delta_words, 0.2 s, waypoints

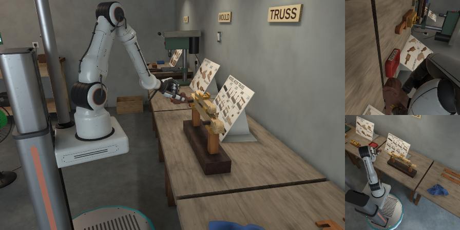R 53 455 1485, 86 50 10, -12 0 99, 9, tips 22 45 176, 23 87 178, 10 64 89, -14 60 80, -31 60 73. Base. Camera 592, -1 36 93, 100 2 0

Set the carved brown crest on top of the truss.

R right 6 up 47 near 24 cw 4 close 9t501515496i502486495m500499500r500502499l501500500 B500500500
